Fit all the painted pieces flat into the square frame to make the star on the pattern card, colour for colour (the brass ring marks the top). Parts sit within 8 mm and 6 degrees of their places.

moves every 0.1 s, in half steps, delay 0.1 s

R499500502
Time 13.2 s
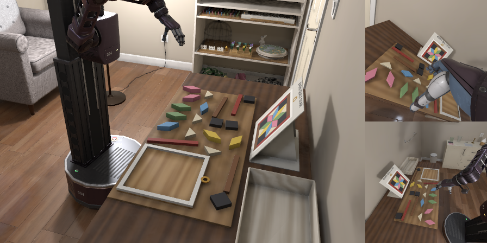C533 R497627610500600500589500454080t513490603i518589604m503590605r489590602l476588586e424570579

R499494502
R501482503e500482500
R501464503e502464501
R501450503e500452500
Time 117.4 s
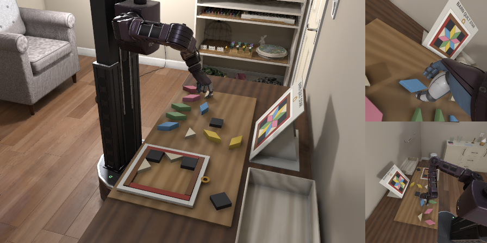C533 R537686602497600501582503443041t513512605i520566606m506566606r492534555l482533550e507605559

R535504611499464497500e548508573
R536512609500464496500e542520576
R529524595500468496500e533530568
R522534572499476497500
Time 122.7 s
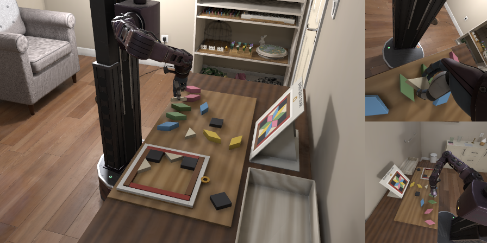C533 R505683578509594468472533590030t512517604i520560606m505560605r492534552l482533547e469605530

R522504442509438504500
R527508440512438508500
R534512441513438510500e529510509
R536522444512442512500e544508515
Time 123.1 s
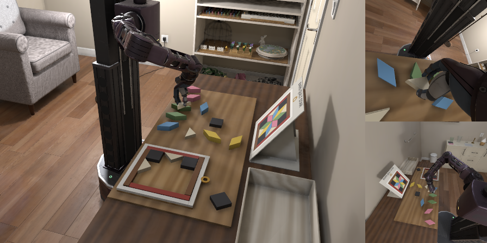C533 R511685566515597482435523572030t512517604i520560606m505560605r492534552l482533547e471607531

R534532454508452510500
R525536470507466510500
R514530484504482506500
R505520494
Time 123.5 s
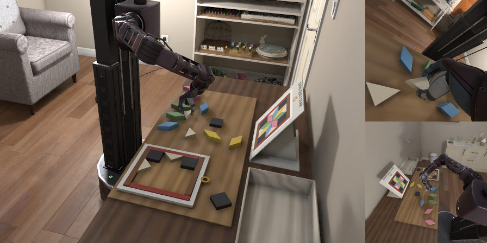C533 R516691559512599492418514555030t512517604i520560606m505560605r492534552l482533547e479611534

R500510500498498499500
R499502502
hold
hold
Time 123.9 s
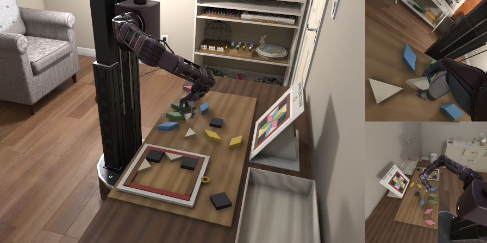C533 R516693559512599492417515554030t512517604i520560606m505560605r492534552l482533547e479612534

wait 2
B501496501
B501489503
B502482506
B503475509
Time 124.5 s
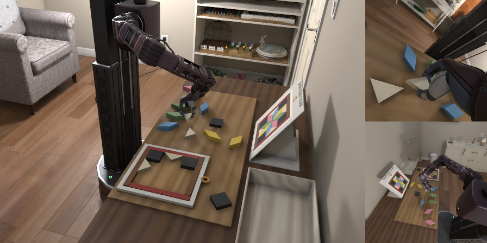C533 R516693557512599491417515554030t512517604i520560606m505560605r492534552l482533547e479612532

B504467511
B505460513
B506455515
B507450517
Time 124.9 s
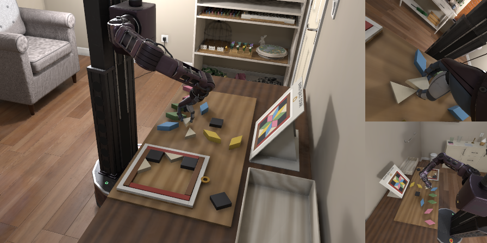C533 R514693545512599492415515551030t512517604i520560606m505560605r492534552l482533547e478612516

B507446519
B507442520
B508439521
B509437521
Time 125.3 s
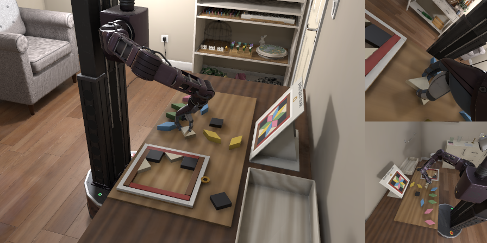C533 R512693526513599493412515546030t512517604i520560606m505560605r492534552l482533547e478612495

B509436521
B508437521
B508438521
Rt501504499i500497499r500500499l500501499 B508440521
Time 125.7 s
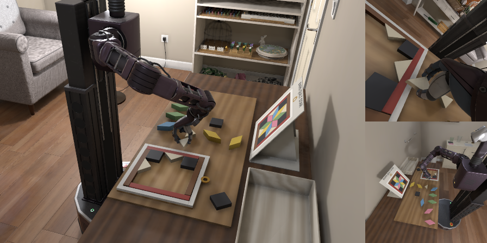C533 R511693504513599494410515540030t512517604i520560606m505560605r492534552l482533547e479612471

B508443520
B507447518
B506451516
B505457514
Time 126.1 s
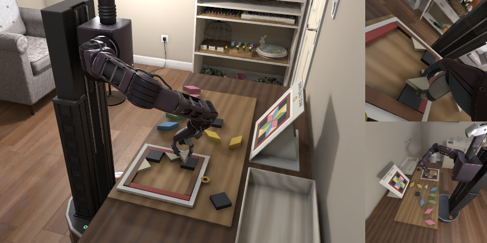C533 R511693485514599495407515535030t513517604i520560605m505560605r492534551l482534546e481612451

B505462513
B504469510
B503477508
B502484506
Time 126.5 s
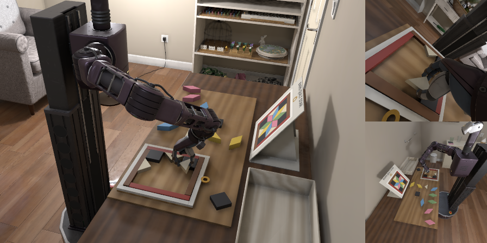C533 R512693473514599495406515532030t513517604i520560605m505560605r492534551l482534546e483612439

B501491503
hold
hold
hold
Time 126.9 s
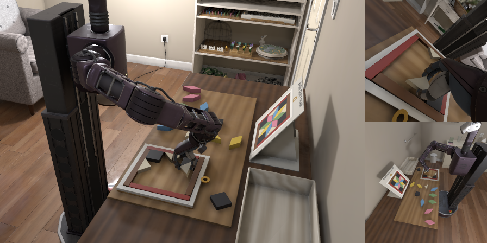C533 R512693470514599495406515531030t513517604i520560605m505560605r492534551l482534546e483612437

hold
hold
R502510501504498500500
R505520504508496501500
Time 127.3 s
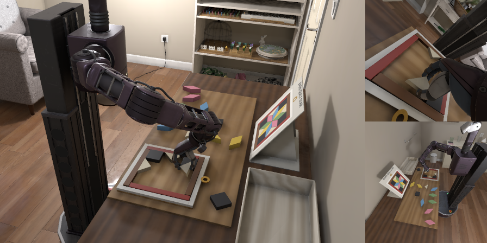C533 R512693470514599495406515531030t513517604i520560605m505560605r492534551l482534546e483613437

R503526503508496501500
R501528503
R499522502
R499516502
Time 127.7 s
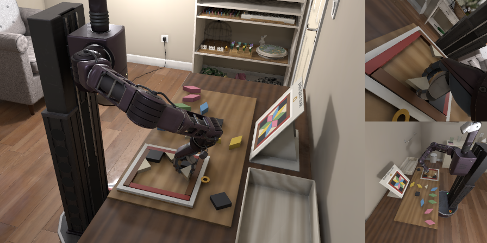C533 R513698471513599500405512529030t513517604i520560605m505560605r492534551l482534546e484617438

R499508502
R499506502
R502502501
R504502502t500503500i499498500
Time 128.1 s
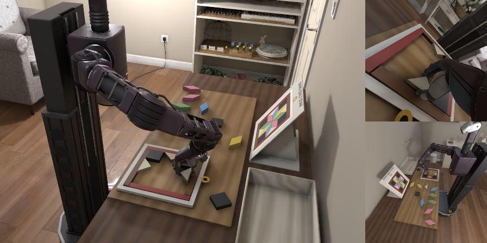C533 R513700471513599500405513529030t513517604i520560605m505560605r492534551l482534546e484618439

Rt500501500i500499500m500499500
Rt500498500i500501500m500501500
Rt500496500i500502500m500503500
Rt500497500
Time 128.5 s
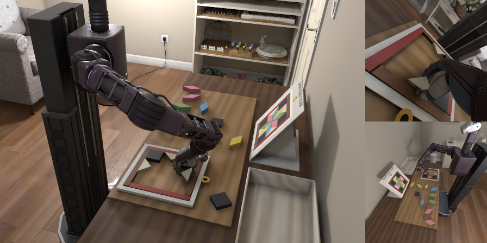C533 R514700471513599500405513530031t513517604i520561605m505560605r492534551l482534546e484618439

hold
hold
R504502500t500498501
R510502498t500497501
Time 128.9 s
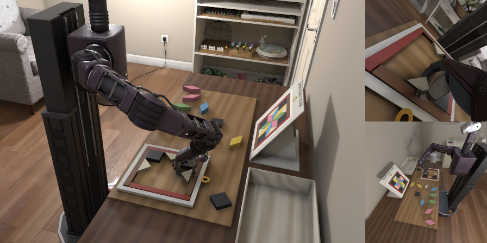C533 R514700471513599500405513530034t513516604i520562605m505563605r492534551l482534546e484618439

R512502499
R510502498
R502502501t499496500
R495500502
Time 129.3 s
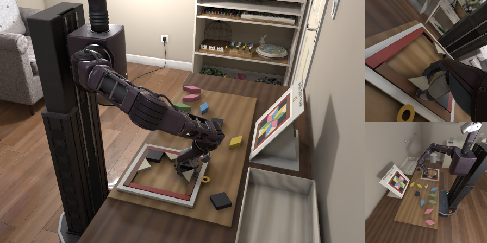C533 R515700470513599500405513529036t513515604i520564605m505563605r492534551l482534546e485618440

Rm500499500
hold
Rt500499500
hold
Rt500501500
R498494504
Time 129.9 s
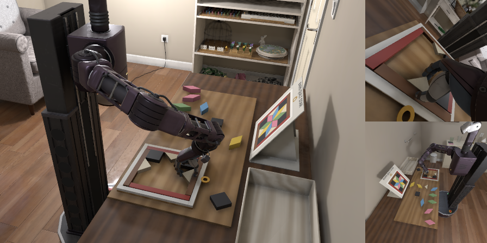C533 R515700470513599500405513529038t512512604i520563605m505563605r492534551l482534546e485618439

R498484504t501502500
R498472504t500489500i500513500m500513500r500500502l500500501e501478498
R498466504i500515500m500515500l500499502e506462501
R506456520499508502500l500499503e509458509
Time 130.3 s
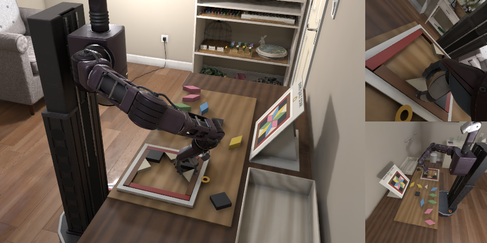C533 R515697470513599500405513529047t513509604i520569606m505569606r492534552l482534546e485614439

R517444549499522502500r500500502e517464516
R530446579500538504500t500498500
R538464601500548504500r500500502l500500501
R543482609502552505500
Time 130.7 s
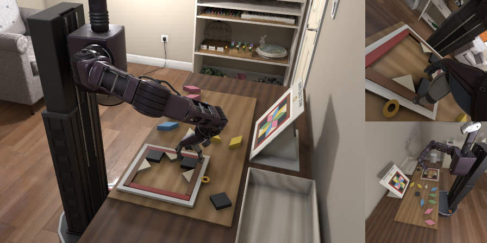C533 R519687481511599497412511546063t512501604i520577605m505577605r492534554l482533549e489609444

R542496611503552503500
R541500613503554503500l501500501
R543500614503556503500e538510552
R543500614504554502500e536504556
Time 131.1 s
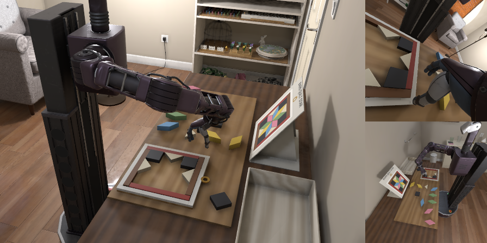C533 R527686504506600495435508575064t512501604i520577605m505577605r492534555l482533550e497612455

R543500614504554502500e533502559
R544500612504554502500e532502561
R544500612504554500500
R544500612504554500500
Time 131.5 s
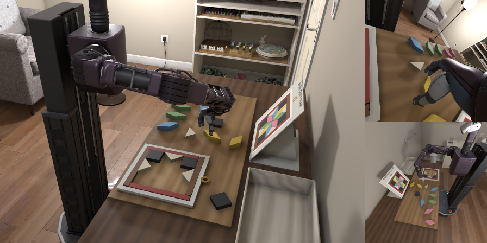C533 R536686527502600495467505594064t512501604i520577605m505577605r492534555l482533550e504612468

R543500614504554500500
R543506614504556500500
R542514611505554498500
R537524598503548497500
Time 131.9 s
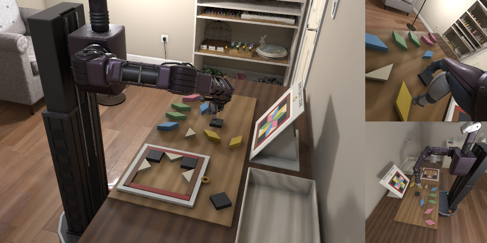C533 R544686549499600497505503600064t512501604i520577605m505577605r492534555l482533550e508613484

R528534574503536497500
R518538548503524497500e499554532
R510532522e495556506
R505522504e496532500
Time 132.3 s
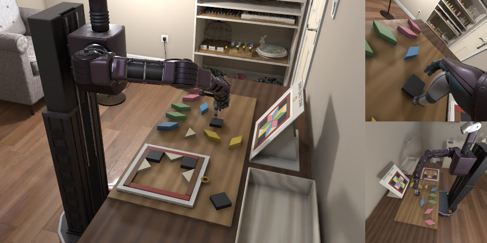C533 R549693563499600500527500596064t512501604i520577605m505577605r492534555l482533550e508621493

R499510502e499514502
hold
hold
hold
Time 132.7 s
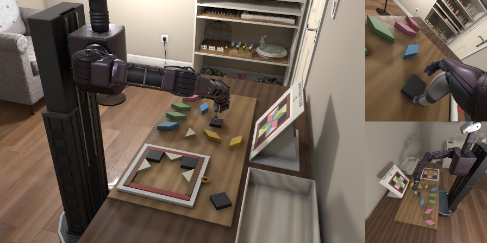C533 R550695563500600500527500596064t512501604i520577605m505577605r492534555l482533550e508623494

R498510499498502499500
R498520499
R497528501e495532502
R499530502e490542498
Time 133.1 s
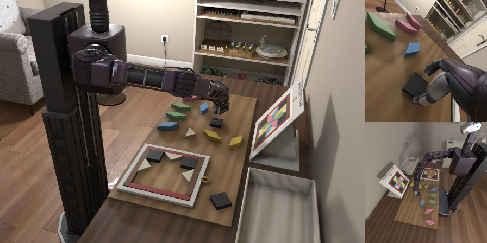C533 R550698563500600499528501596064t512501604i520577605m505577605r492534555l482533550e508626494

R500528500e491538500
R499518502t500506500i500495500m500495500e493524501
R497512501e496516500
R497508501t500506500i500495500m500495500e496514498
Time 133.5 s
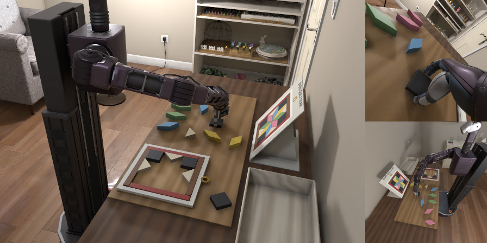C533 R550703563500600499528501596056t513505604i520574605m505574605r492534555l482533550e506632494

Rt500505500i500495500m500495500
Rt500505500i500495500m500495500
R499500502t500502500i500499500m500499500
Rt500506500i499499500m500499499r500500499l500500499
Rr500500497l500500498
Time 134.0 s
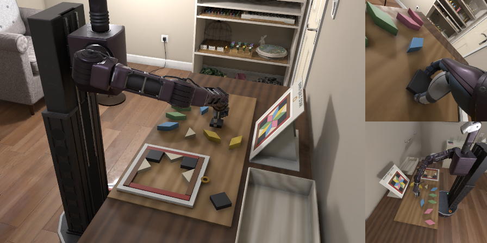C533 R550703563500600499528501596053t513506604i520571605m505572605r492534555l482533550e506633494

Rm500498500
Ri500498500l500500498
R497496501m500497500r500500498l500500498
R497488501
R499478502e499494488
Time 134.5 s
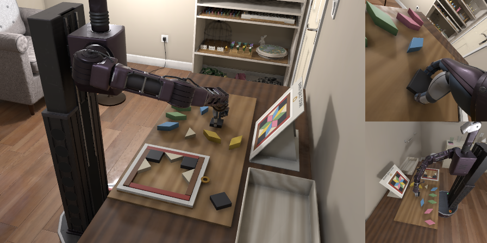C533 R550703563500600499528501596052t512507604i520572605m505572605r492534552l482533547e506632494

R499470502e500496487
R493454492e503484473
R485430480e503460449
R467426461
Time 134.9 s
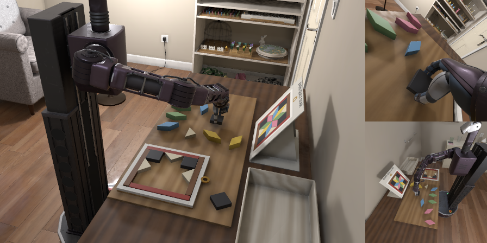C533 R549695562500600499528501596052t512507604i520572605m505572605r492534551l482533547e507628488

R449444437497500501500
R435468420
R430486413e474464403
R428498412497500501500
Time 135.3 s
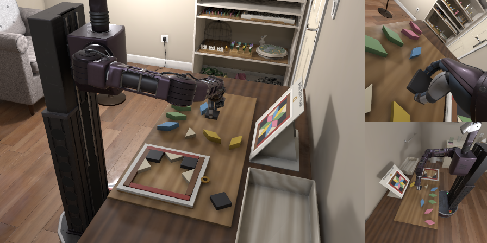C533 R541686551501600498529501596052t512507604i520572605m505572605r492534551l482533547e505620474

R428502412497500503500
R428502412497500503500
R429500415497500503500
R430500413e441484418
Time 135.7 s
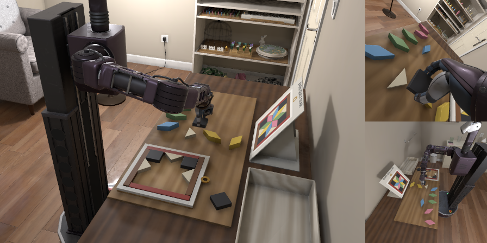C533 R525685531500600497529503596052t512507604i520572605m505572605r492534551l482533547e495615451

R430502413497498503500e434486422
R428502412497498503500e427490425
R429502415495500502500e422488429
R429502415
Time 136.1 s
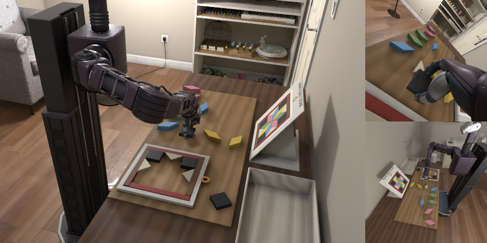C533 R513685515500600495528504596052t512507604i520572605m505572605r492534551l482533547e484613439

R430502413497500503500
R428500412497498503500
R428500412e378508449
R428502412495500502500e365514454
